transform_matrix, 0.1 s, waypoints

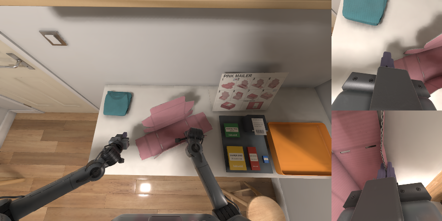R 343 -152 51, 1 0 -100, -92 -39 -1, 7. L 364 251 138, 62 -2 -79, -3 -100 0, 0. Base. Head 0 69. Camera 216 0 932, 36 0 -93, 0 -100 0
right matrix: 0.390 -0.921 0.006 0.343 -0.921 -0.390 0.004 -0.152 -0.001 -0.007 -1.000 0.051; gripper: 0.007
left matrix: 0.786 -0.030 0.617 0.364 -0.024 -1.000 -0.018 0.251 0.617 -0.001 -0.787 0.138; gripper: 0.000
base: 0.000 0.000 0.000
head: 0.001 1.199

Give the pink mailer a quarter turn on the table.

right matrix: -0.024 -1.000 0.001 0.297 -1.000 0.024 0.001 -0.094 -0.001 -0.001 -1.000 0.051; gripper: 0.000
left matrix: 0.793 -0.030 0.609 0.364 -0.017 -1.000 -0.026 0.250 0.609 0.010 -0.793 0.138
head: 0.010 1.199
